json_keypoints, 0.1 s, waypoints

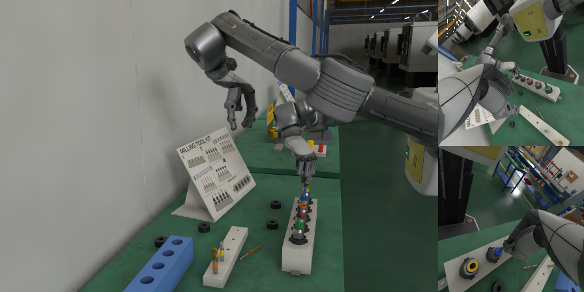R 448 4 187, 0 0 -100, -57 82 0, 0, tips 17 41 134, 18 59 135, 7 49 68, -11 47 60. L 610 262 425, 0 0 -100, 51 86 0, 32, tips 15 -27 134, 26 -75 136, 7 -75 135, -11 -43 71. Base. Camera 398 1244 627, 26 -93 -25, -96 -26 -2
{"right": {"points": [447.8, 4.3, 307.4, 453.4, -4.2, 187.4, 441.9, 12.2, 187.4], "thumb": [16.9, 40.8, 134.1], "index": [18.3, 59.1, 135.4], "middle": [7.2, 48.6, 68.0], "ring": [-10.7, 47.1, 60.1]}, "left": {"points": [609.4, 261.9, 545.1, 622.8, 283.9, 425.1, 596.4, 239.4, 425.2], "thumb": [14.7, -26.8, 134.2], "index": [26.0, -74.9, 135.8], "middle": [6.6, -74.6, 135.1], "ring": [-10.7, -43.3, 71.1]}, "base": [0.0, 0.0, 0.000]}

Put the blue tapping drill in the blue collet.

{"right": {"points": [448.0, 4.4, 299.0, 453.5, -4.0, 179.0, 442.0, 12.3, 179.0], "thumb": [17.9, 53.4, 129.6], "index": [19.3, 46.7, 131.4], "middle": [7.1, 48.1, 68.3], "ring": [-10.6, 46.5, 60.1]}, "left": {"points": [609.7, 262.7, 545.2, 622.7, 284.3, 425.0, 596.3, 239.8, 425.3], "thumb": [14.2, -27.0, 134.2], "index": [25.5, -75.6, 135.8], "middle": [6.6, -74.4, 135.1], "ring": [-10.7, -43.3, 70.3]}, "base": [0.2, 0.9, -0.001]}
